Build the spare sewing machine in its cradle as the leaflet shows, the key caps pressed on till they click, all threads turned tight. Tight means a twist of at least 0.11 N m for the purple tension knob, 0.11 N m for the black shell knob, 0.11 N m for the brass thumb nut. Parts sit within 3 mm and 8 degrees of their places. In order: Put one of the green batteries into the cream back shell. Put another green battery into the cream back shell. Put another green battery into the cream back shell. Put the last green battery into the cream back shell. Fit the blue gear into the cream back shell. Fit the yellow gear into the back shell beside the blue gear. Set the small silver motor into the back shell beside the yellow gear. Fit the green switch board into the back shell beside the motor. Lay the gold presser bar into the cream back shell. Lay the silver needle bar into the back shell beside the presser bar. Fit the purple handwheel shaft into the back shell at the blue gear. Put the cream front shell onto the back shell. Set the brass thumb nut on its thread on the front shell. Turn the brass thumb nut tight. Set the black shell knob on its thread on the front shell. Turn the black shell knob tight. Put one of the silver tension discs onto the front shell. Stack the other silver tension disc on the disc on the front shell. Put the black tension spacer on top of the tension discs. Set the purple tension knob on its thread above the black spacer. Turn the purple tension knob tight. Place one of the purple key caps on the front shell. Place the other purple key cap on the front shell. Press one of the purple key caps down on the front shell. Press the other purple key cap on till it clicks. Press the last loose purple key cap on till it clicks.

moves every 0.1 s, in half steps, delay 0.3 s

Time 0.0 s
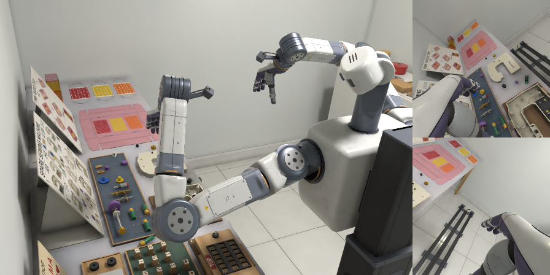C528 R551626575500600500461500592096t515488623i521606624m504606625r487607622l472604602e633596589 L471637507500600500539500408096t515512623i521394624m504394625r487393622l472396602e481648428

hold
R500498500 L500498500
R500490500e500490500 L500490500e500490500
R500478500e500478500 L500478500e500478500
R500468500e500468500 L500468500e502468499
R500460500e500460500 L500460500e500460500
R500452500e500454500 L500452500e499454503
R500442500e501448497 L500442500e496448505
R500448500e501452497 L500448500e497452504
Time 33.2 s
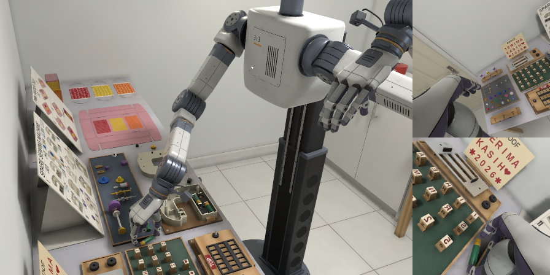C528 R456706476500600501422501438036t515511625i515582626m506543574r490540566l479539559e483639573 L567578430500600500585500553096t515512623i521394624m504394625r487393622l472396602e643589452

hold
Rt497499500
hold
R501500502500496500500t499499500
R502500504500488500500
R500502504500488500500
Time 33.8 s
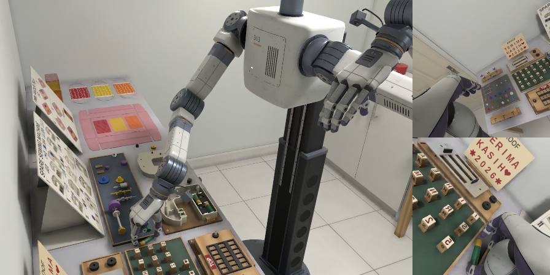C528 R457706476500600500422500438035t515513625i515582626m506543574r490540566l479539559e482639572 L567578430500600500585500553096t515512623i521394624m504394625r487393622l472396602e643589452

R499504503
R498506501500498500500
R499508503
R499508503
R499508503
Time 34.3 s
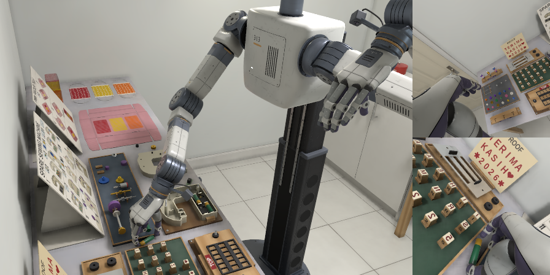C528 R457706476500600500426500433035t516512625i515582626m506543574r490540566l479539559e481639574 L567578430500600500585500553096t515512623i521394624m504394625r487393622l472396602e643589452

Rt497499500
hold
R498504501t496498499
hold
Rt495498499
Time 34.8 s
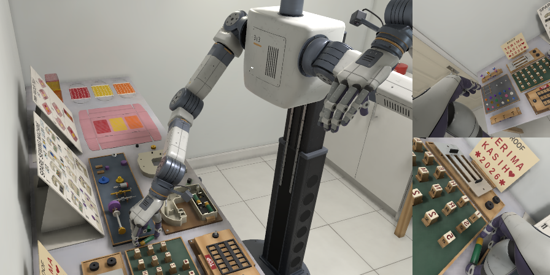C528 R457707476500600500426500433034t517513625i515582626m506543574r490540566l479539559e482639574 L567578430500600500585500553096t515512623i521394624m504394625r487393622l472396602e643589452

Rt497501500i500499500
Rt499506500i501494499m500500499r500500499l500500499
R498502501t499511500i501490499m500500497r500500497l501500497e491492500
R499502498t499500500i500501500m500500501r500500501l500500501e487488497
R499502498t498497500e489488497
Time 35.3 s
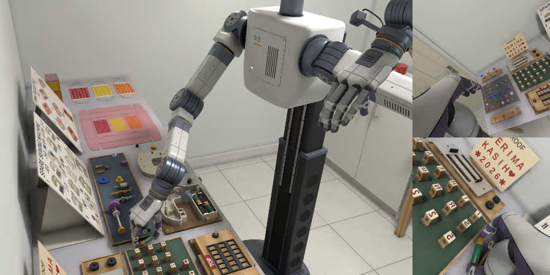C528 R457707476500600500426500433033t516513624i515580625m506543574r490540566l479539559e482639574 L567578430500600500585500553096t515512623i521394624m504394625r487393622l472396602e643589452

Rm500500502r500500502l500500502
Ri500502500
hold
hold
hold
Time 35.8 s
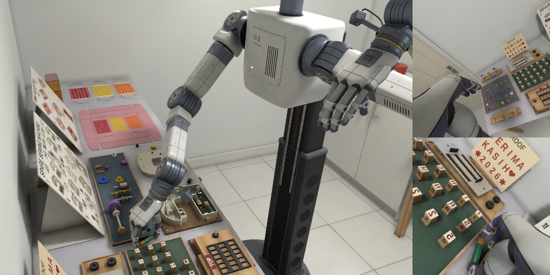C528 R457708476500600500426500433033t515514624i515580625m506543574r490540566l479539560e480637573 L567578430500600500585500553096t515512623i521394624m504394625r487393622l472396602e643589452

Rt500505500i500495500
hold
Rt500505500i500495500
Rt500501500i500498500
Rt500506499i500494499m500500498r500500498l500500499
Rt500510499i501489499m500500497r500500497l501500497
Rt501511499i502488499m500500497
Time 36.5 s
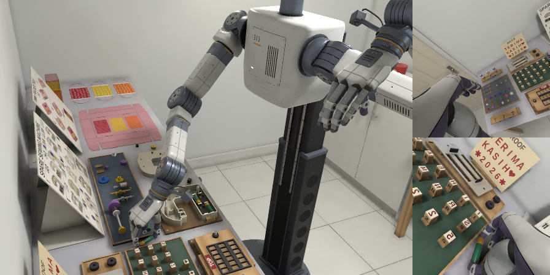C528 R457708476500600500426500433030t515516624i515579625m506543574r490540566l479539560e480637573 L567578430500600500585500553096t515512623i521394624m504394625r487393622l472396602e643589452

Rt501512499i502488499m500500497r500500497l501501497
Ri501488498m500500497r500500497l501500497
Rm500500497
Rm500500497r500500497l500500498
hold
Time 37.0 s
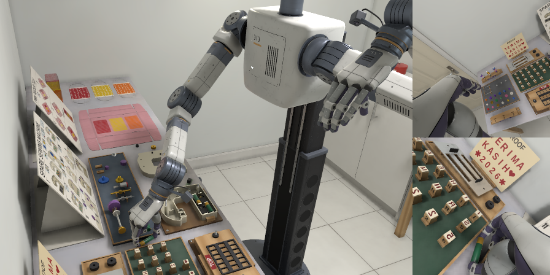C528 R457708476500600500426500433028t515517624i515577625m506544570r491540562l479539556e480637573 L567578430500600500585500553096t515512623i521394624m504394625r487393622l472396602e643589452

R501490502m500500497r499500497l500500498
R505474504
R518456513500496500500m500500497r500501498l500501498
R537444528500490500500
R556442543500482500500
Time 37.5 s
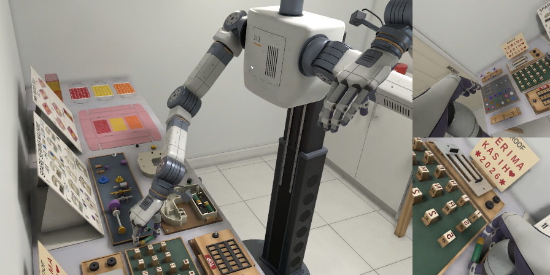C528 R457706477500600500426500433028t515517625i515577625m506544565r490540558l479539553e479637574 L566578430500600500585500553096t515512623i521394624m504394625r487393622l472396602e643589452

R566448554500476500500m500501499r499501499l500501499e468504568
R572464557500460500500
R571480556502440499500
R571492556502428499500r500502499l500501500
R572498557501422497500e457470560
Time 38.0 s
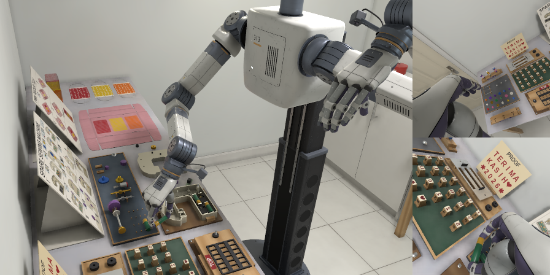C528 R470693487499600500439499421029t515517625i515577625m506544563r490541557l478541551e472638589 L567578430500600500585500553096t515512623i521394624m504394625r487393622l472396602e643589452

R573502559499420498500e455462552
R571502556499420498500e457454538
R567506551499430498500e465460525
R560514548501442497500
R550522540502456499500
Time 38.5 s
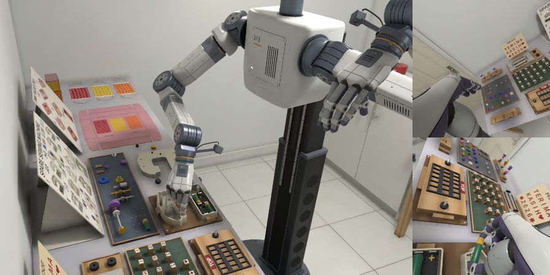C528 R488692501499600500499500400029t515517625i515577625m506545563r490543556l478542551e462631603 L566578430500600500585500553096t515512623i521394624m504394625r487393622l472396602e643589452

R534524527500470500500
R522518516499484498500t500512498
hold
R503502501502498499500
hold
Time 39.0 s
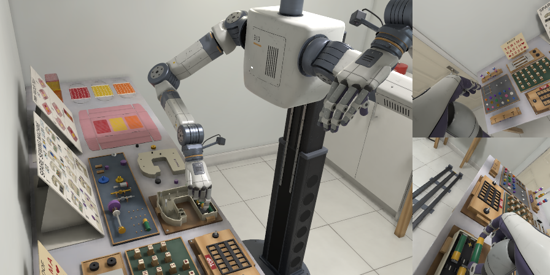C528 R499696510500600499533500406029t515517625i515577625m506545563r490543556l478542551e459627606 L567578430500600500585500553096t515512623i521394624m504394625r487393622l472396602e643589452

hold
R500502500
R500506500
R499510498
R499512498
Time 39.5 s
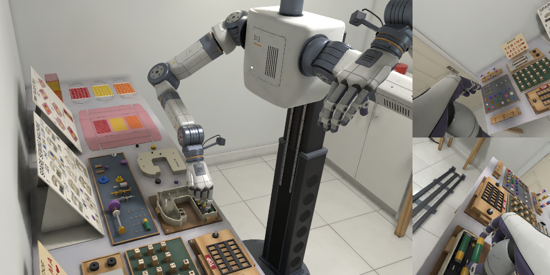C528 R499697510500600500534500406029t515517624i515577625m506545563r490543556l478542551e459627605 L567578430500600500585500553096t515512623i521394624m504394625r487393622l472396602e643589452

R499512498
R500508500
hold
hold
Rt500507499i501493499
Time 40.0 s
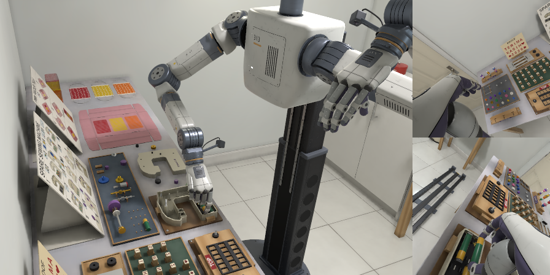C528 R499699510500600500534500406029t515517624i515577625m506545563r490543556l478542551e459628605 L566578430500600500585500553096t515512623i521394624m504394625r487393622l472396602e643589452

Rt500501500i500499500
R500498500t500498500i500502500
R500496500t500496500i500504500
R500488500t500496500
R500482500m500500501r500499501l500500501
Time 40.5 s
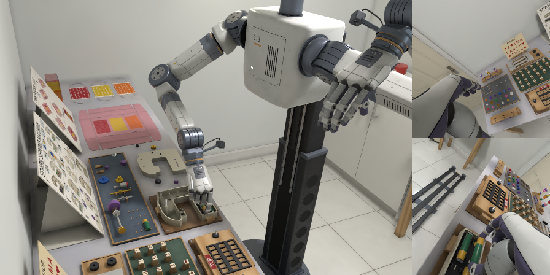C528 R499699510500600500534500406031t515515625i515578625m506545563r490543556l478542551e459628605 L566578430500600500585500553096t515512623i521394624m504394625r487393622l472396602e643589452

R500486500m500499505r500498504l501498503
R500494500m500500506l501497504
Rm500500506r500499506l500499504
Rm500500506r500499505l500499503
Rm500499505r500499504
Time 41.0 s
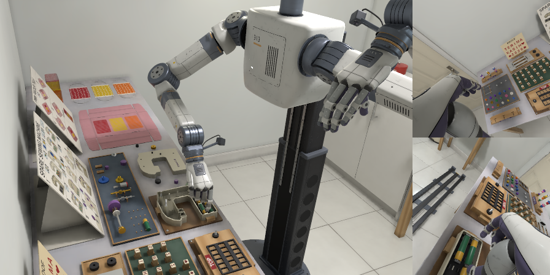C528 R499697510500600500534500406036t514512625i515581625m506544567r490541559l478540554e459627605 L567578430500600500585500553096t515512623i521394624m504394625r487393622l472396602e643589452

R492492497500504500500t500512500i500488500r500500504l501499504
R476478492500510500500
R456466484500522500500t500511500i500488500
R440462479500534500500t500510500i500495500
R434470477500550500500t500503500i500495500
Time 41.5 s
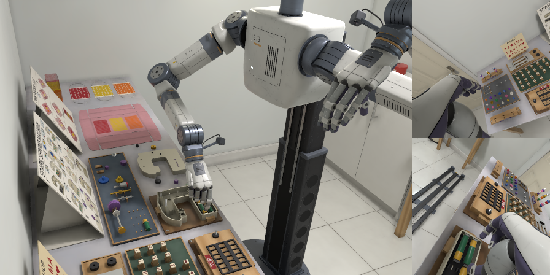C528 R498695509500600500531500405023t515520625i515573625m506543574r490540566l479539559e458626605 L567578430500600500585500553096t515512623i521394624m504394625r487393622l472396602e643589452

R438484480500568500500t500504500i500496500
R441494481500580500500t501503499i501496499r500500499
R441500481498584501500t501508498i501492498m500500498r500500497l500501498e538546487
R440500479499584503500t500502500i500498500m500501500r500500499l500501500e538540474
R439502477501584502500t500504499i500496499m500500499r500500499l500500499e538536460
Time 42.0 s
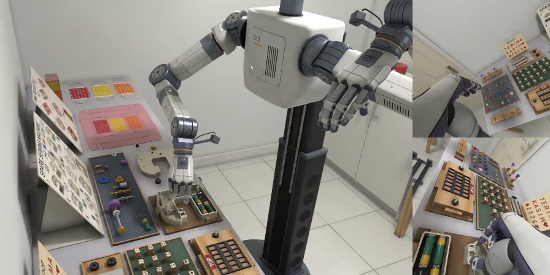C528 R483689504501600500485500401011t515528625i515565625m506543574r490540566l479539560e462631607 L566578430500600500585500553096t515512623i521394624m504394625r487393622l472396602e643589452

R442502478501584502500t501507498i501493498m500500497r500500497l501500497e541534449
R445508481501584502500t500498501i500503501m500500501r500500501l500500501e541530443
R443520480501572502500i499505502e536520443
R431538475501552502500r500500502l500500502e526508446
R431546475501532502500r500500501
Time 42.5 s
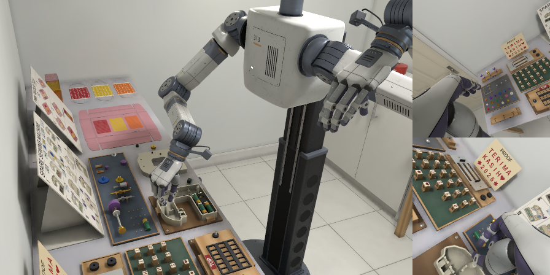C528 R468689499501600500423500436000t516535623i516558624m507543571r490540563l479539557e471640598 L566578430500600500585500553096t515512623i521394624m504394625r487393622l472396602e643589452

R445542481500520500500t500499500
R467528488498512501500
hold
hold
hold
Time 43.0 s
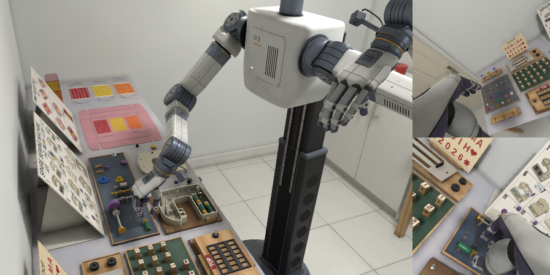C528 R454698494501600500408501461008t515530625i515563626m507543574r490540566l479539559e476641588 L566578430500600500585500553096t515512623i521394624m504394625r487393622l472396602e643589452

hold
R502518495500498500500
R504536491501496502500
R504542491
R503534496500498500500
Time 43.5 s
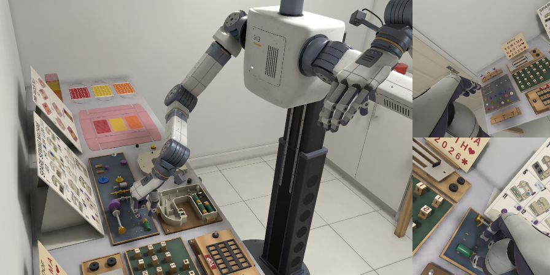C528 R453699494500600500408500461009t515530625i515563626m507543574r490540566l479539559e476641587 L566578430500600500585500553096t515512623i521394624m504394625r487393622l472396602e643589452

R502522499
hold
hold
hold
hold
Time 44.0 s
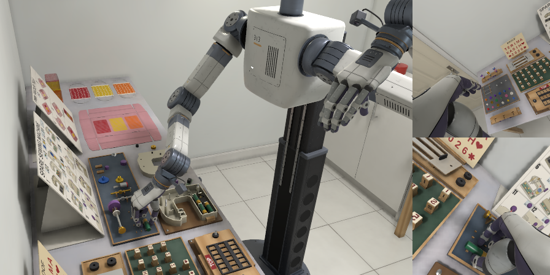C528 R454706493500600500409500459009t515530625i515563625m507543574r490540566l479539559e479642585 L567578430500600500585500553096t515512623i521394624m504394625r487393622l472396602e643589452

Rt500506500i500495500
hold
Ri501494500
Rt500502499i501492499
Ri501493499
Rt501505499i500497499
Rt501510498i501494498m500500499r500500499l500500499
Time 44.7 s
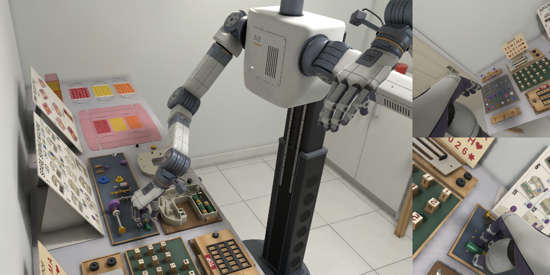C528 R454706492500600500409500459004t514532625i516559626m507544574r490540566l479539559e479642585 L567578430500600500585500553096t515512623i521394624m504394625r487393622l472396602e643589452

Rt502515496i502490496m500500497r500500497l501500497
Rt502516496i502489496
Rt502514496i502489496m500500497r500500497l501501497
Rm500500497r500500497l501500498
Rm500500497l500500498
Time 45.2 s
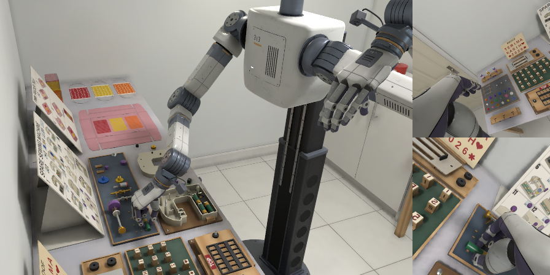C528 R454706493500600500409500459002t514533625i516557625m507544572r490540564l479539558e479642585 L567578430500600500585500553096t515512623i521394624m504394625r487393622l472396602e643589452

Rm500500497r500500497l500500498
R498500501
R499482503m500500497r500501497l500501498
R502458504e484490508
R512428510m500500497l500501498e477486516
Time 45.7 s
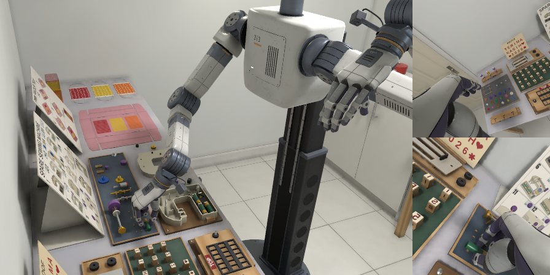C528 R454706493500600500409500459002t514533625i516557625m507544568r490540560l479540554e479642585 L567578430500600500585500553096t515512623i521394624m504394625r487393622l472396602e643589452

R528410519r499501498e476490524
R555416537e486502534
R578436555t502514496m500501498r500501499l500501499e498512544
R596466570502502499500e512522550
R606490576e524530551
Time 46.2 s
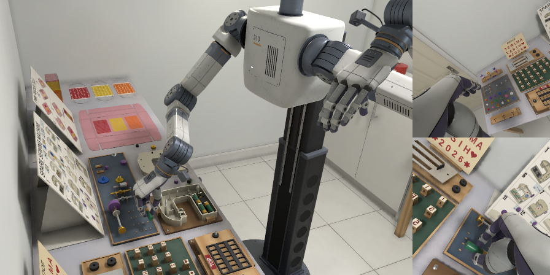C528 R458692495500600499409499459002t514534625i516557625m507544564r490541557l478541551e474641591 L566578430500600500585500553096t515512623i521394624m504394625r487393622l472396602e643589452

R608508575e532532549
R605520574500502500500e536532549
R596536568e539530545
R584552558e539528541
R562550542
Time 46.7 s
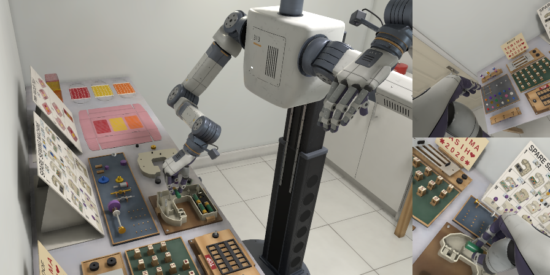C528 R482686513500600500408499460002t514534625i516557626m507545562r490542556l478542551e480647603 L567578430500600500585500553096t515512623i521394624m504394625r487393622l472396602e643589452

R540538529
R519520515501500497500
R506508504
hold
hold
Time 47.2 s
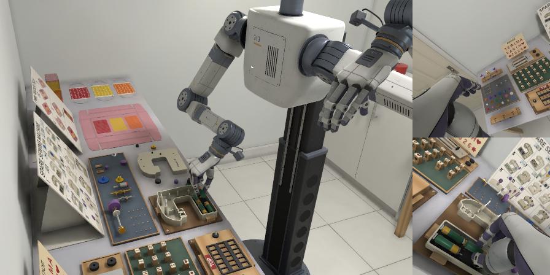C528 R498696524499600499408499461002t514534625i516557626m507545562r490542556l478542551e487652611 L567578430500600500585500553096t515512623i521394624m504394625r487393622l472396602e643589452

hold
R500502500
R500506500
R501512502498500501500
R499514503
R498510501
